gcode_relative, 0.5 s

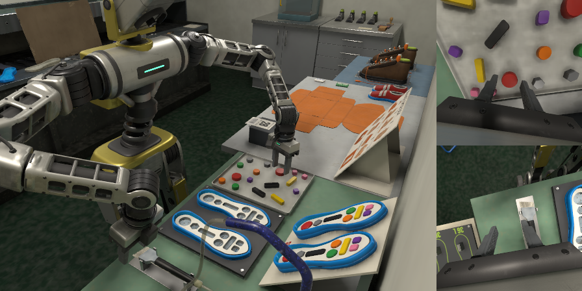R 326 -306 926, -29 -3 -96, -8 100 0, 50. L 375 318 834, 0 0 -100, -95 31 0, 48. Base. Camera 806 -603 1512, -53 68 -51, 79 61 -1

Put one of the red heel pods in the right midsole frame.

T2 G91 G1 X0.3 Y-0.2 Z-8.6
